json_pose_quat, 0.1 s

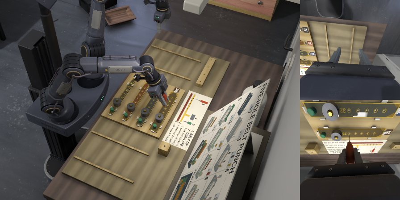R 592 -16 136, 42 4 -91, -9 100 0, 23. L 387 400 194, 0 -1 -100, 0 100 -1, 56. Base. Camera 1013 -1100 1524, -27 58 -77, 91 42 1
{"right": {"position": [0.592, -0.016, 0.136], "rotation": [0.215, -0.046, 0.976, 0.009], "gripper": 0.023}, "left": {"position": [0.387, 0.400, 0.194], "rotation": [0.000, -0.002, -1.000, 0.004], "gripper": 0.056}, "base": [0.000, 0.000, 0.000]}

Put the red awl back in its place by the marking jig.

{"right": {"position": [0.593, -0.018, 0.141], "gripper": 0.016}}
